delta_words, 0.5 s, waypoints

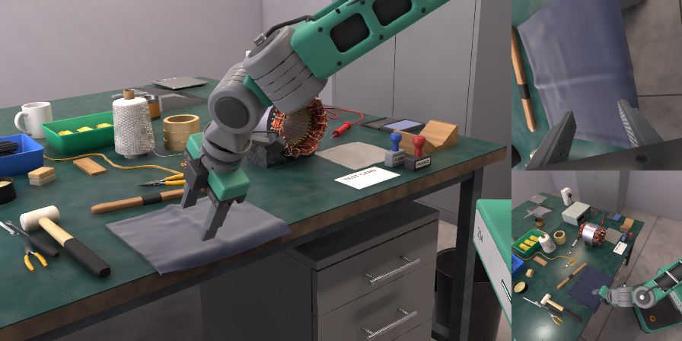R -110 370 839, -33 83 45, 48 55 -68, 58. Camera 1194, -1 33 94, 100 5 0

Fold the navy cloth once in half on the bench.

R right 52 down 23 near 21 tipaway 15 tipleft 10 close 13
